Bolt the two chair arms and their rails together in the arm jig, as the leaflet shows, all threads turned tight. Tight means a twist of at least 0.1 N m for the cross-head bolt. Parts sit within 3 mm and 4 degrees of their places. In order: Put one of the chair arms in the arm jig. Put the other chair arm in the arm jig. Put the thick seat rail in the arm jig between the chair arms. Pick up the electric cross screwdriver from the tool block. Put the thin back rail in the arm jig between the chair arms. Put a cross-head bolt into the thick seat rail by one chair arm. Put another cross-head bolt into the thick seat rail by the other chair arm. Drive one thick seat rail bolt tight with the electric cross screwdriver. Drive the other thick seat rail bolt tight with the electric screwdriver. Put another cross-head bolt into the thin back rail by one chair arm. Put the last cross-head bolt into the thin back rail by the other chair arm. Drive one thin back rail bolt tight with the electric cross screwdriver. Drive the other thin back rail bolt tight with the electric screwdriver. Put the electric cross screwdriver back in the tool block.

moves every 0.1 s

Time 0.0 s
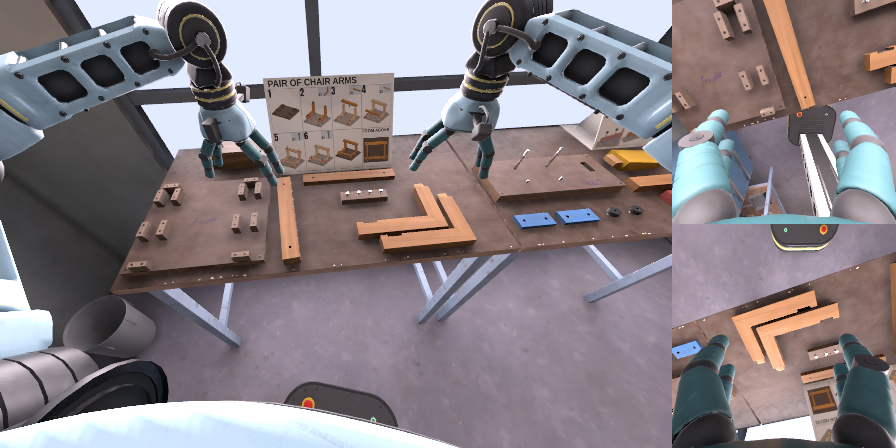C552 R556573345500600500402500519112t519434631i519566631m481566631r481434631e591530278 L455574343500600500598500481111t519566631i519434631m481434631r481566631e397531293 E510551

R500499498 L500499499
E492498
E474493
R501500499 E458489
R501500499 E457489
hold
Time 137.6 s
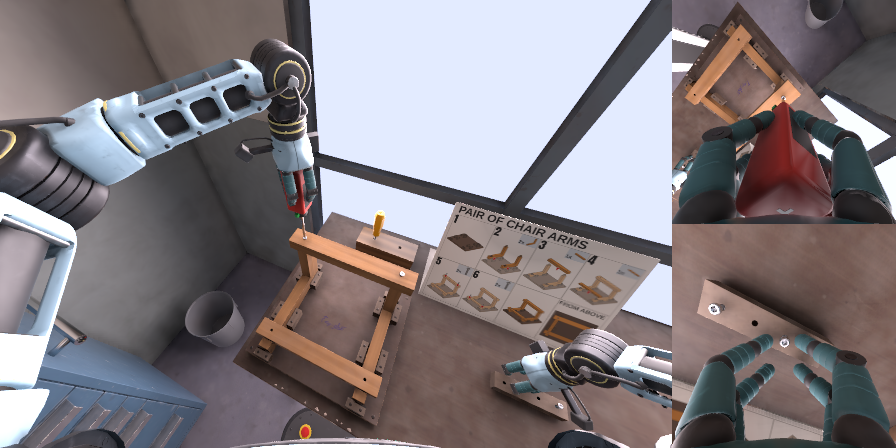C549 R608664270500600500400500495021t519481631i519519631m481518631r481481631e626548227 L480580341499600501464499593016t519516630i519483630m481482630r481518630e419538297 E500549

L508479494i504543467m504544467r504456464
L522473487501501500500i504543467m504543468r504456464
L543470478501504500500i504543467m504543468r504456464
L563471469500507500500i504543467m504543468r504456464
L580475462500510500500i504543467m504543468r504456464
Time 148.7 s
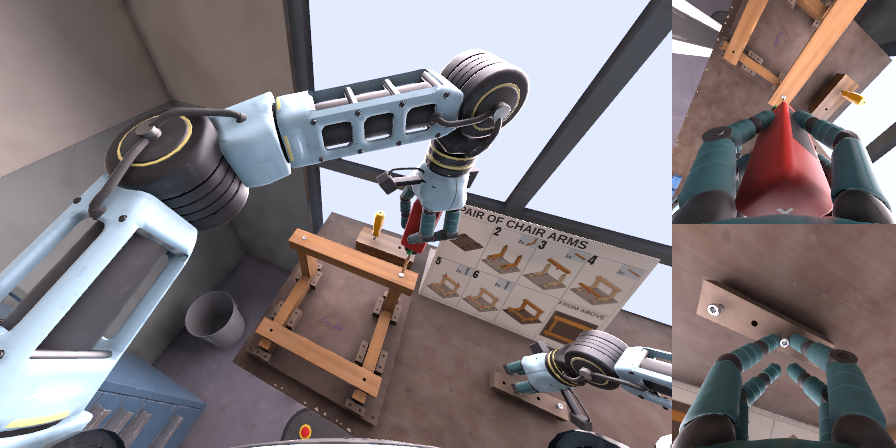C549 R608664270500600500400500496008t519489632i519513632m481510631r481490631e626548227 L536577314499600501485499599016t519516630i519483630m481482630r481518630e462533295 E500549

Rt500499499i500500499m500495500r500505500 Li505543466m505543468r505456465
Rm500495500r500505500 Li505543466m505543468r505456465
R499498499t500503499i500496499m500499499r500500499 Li505543466m505543468r505456465
R499496499t500503500r500500499 Li505543466m505543468r505456465
R499493499 Li505543466m505543468r505456465
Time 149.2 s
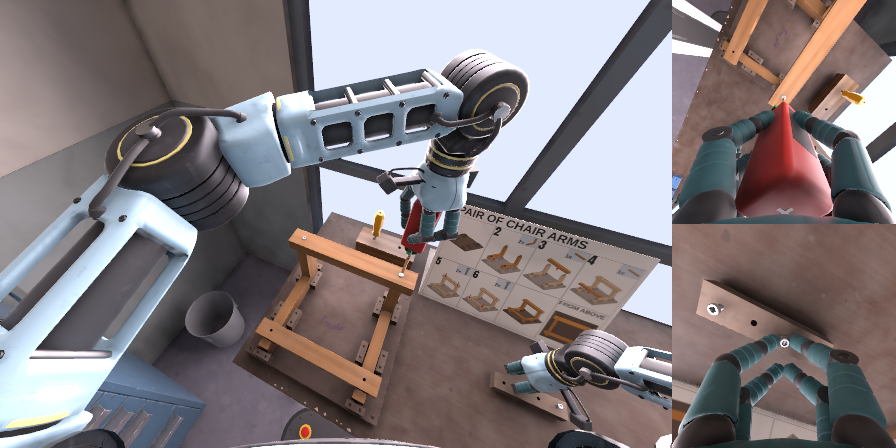C549 R607664270500600500400500496008t519489631i519513631m481507631r481492631e626548227 L536577314499600501485499599016t519516630i519483630m481482630r481518630e462533295 E500549

R499492498 Li505543466m505543468r505456465
R499491498 Li505543466m505543468r505456465
R499492499 Li505543466m505543468r505456465
Li505543466m505543468r505456465
Li505543466m505543468r505456465
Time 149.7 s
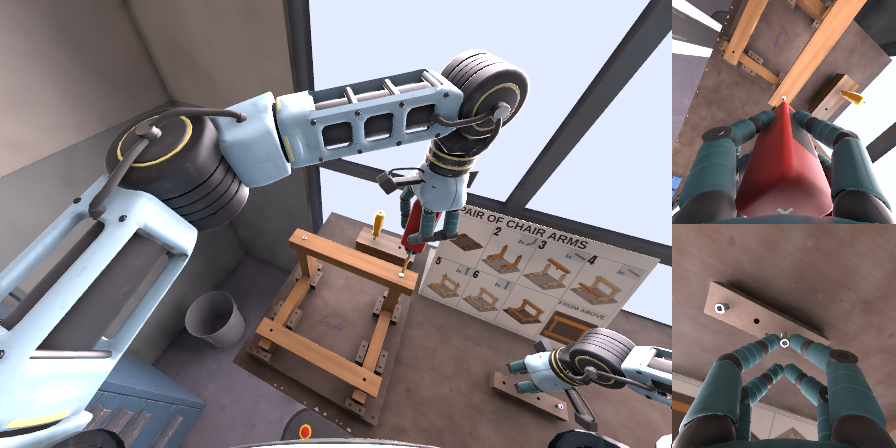C549 R607661269500600500400500496008t519489632i519513631m481507630r481492631e625546226 L536577314499600501485499599016t519516630i519483630m481482630r481518630e462533295 E500549

Li505543466m505543468r505456465
Li505543467m505543469r505456466
Li505543467m505543469r505456466
Li505543467m505543469r505456466
Li505543467m505543469r505456466
Li505543467m505543469r505456466
R499499498 Li505543467m505543469r505456466
R498499498 Li505543467m505543469r505456466
Li505543467m505543469r505456466
Li505543467m505543469r505456466
Li505543467m505543469r505456466
R499499499 Li505543467m505543469r505456466
Li505543467m505543469r505456466
Li505543467m505543469r505456466
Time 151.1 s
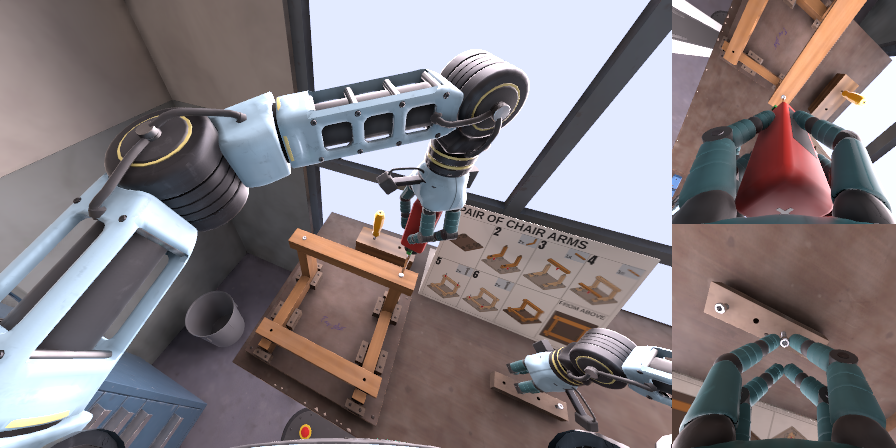C549 R607661269500600500400500496008t519489632i519513631m481507630r481492631e625546225 L536577314499600501485499599016t519516630i519483630m481482630r481518630e462533295 E500549

R499495499 L495496500i505543467m505543469r505456466
R499488499 L489491502i505543467m505543469r505456466
R494481500500499500500 L475485506i505543467m505543469r505456466
R487474501 L458478510i505543467m505543469r505456466
R470473504500497500500 L439475516i505543467m505543469r505456466
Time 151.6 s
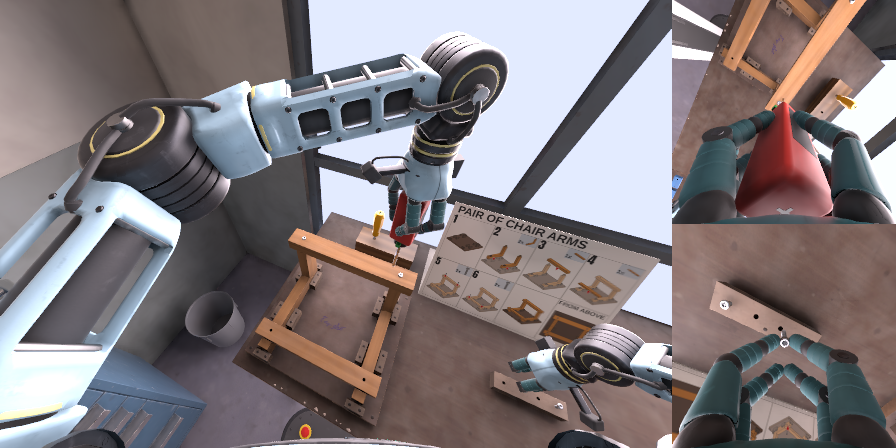C549 R605655270500600500400500495008t519489632i519513631m481507630r481492631e625543223 L528573316499600501485499599016t519516630i519483630m481482630r481518630e457532296 E500549

R450473508500495500500 L422476521i505543467m505543469r505456466
R430477511500492500500 L412479525i505543467m505543469r505456466e427490501
R415479514500491500500 L406482527i505543467m505543469r505456466e425490495
R407482515500489500500 L404485527i505543467m505543469r505456466e427493490
R403483515501488500500 L403487527499500501500i505543467m505543469r505456466e430497485
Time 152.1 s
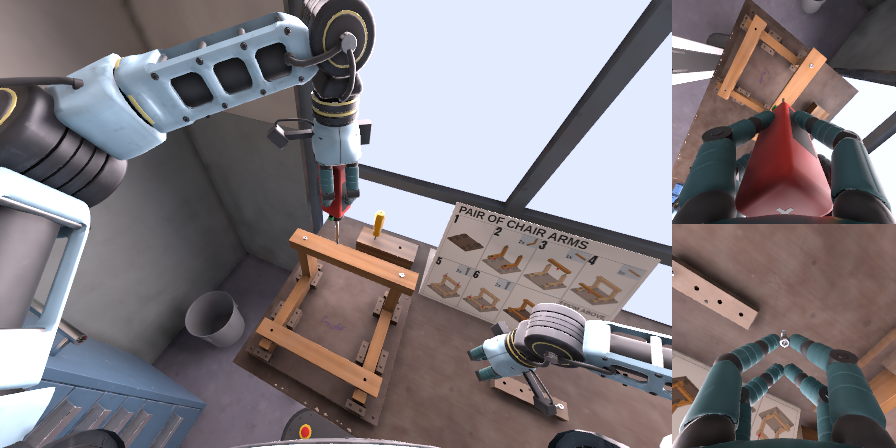C549 R578647275500600500401500485008t519489632i519513631m481507630r481492631e626549230 L496566327500600502485498599016t519516630i519483630m481482630r481518630e430529297 E500549

R402483515501486500500 L404489526i505543467m505543469r505456466e435494479
R401483514501485500500e472561579 L405490526i505543467m505543469r505456466e442496477
R401481514501483500500 L412490523499500501500i505543467m505543469r505456466e451498477
R401480513500481500500 L422491520i505543467m505543469r505456466
R401479513500479500500 L438492516i505543467m505543469r505456466
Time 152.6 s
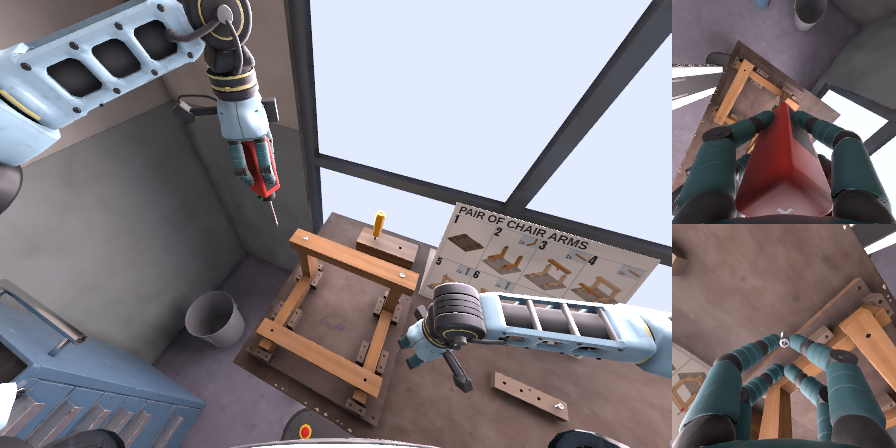C549 R541641281500600500407500464008t519489632i519513631m481507630r481492631e616572259 L464563337500600500485500599016t519516630i519483630m481482630r481518630e408528289 E500549

R400479512500477500500 L456494511i505543467m505543469r505456466
R400480512500476501500 L472496506i505543467m505543469r505456466
R400482512500474501500e405515558 Li505543467m505543469r505456466
R400485514501474501500 Li505543466m505543469r505456466
R400489515501474501500 Li505543466m505543469r505456466
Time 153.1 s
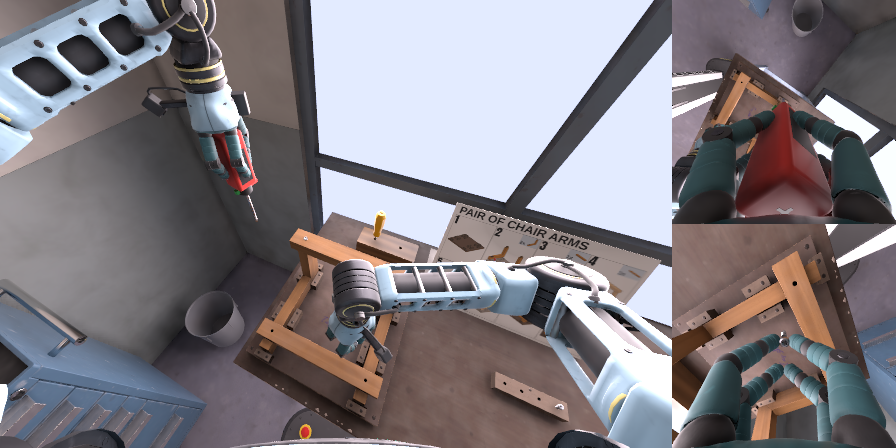C549 R507635287501600499421501439008t519489632i519513631m481507630r481492631e583583285 L455562339499600500485500599016t519516630i519483630m481482630r481518630e404529286 E500549

R400494517501475501500 Li505543467m505543469r505456466
R401499518500476502500 Li505543467m505543469r505456466
R405505518500478502500 Li505543467m505543469r505456466
R412511518501480502500 Li505543466m505543469r505456466
R426516516501484502500 Li505543466m505543469r505456466
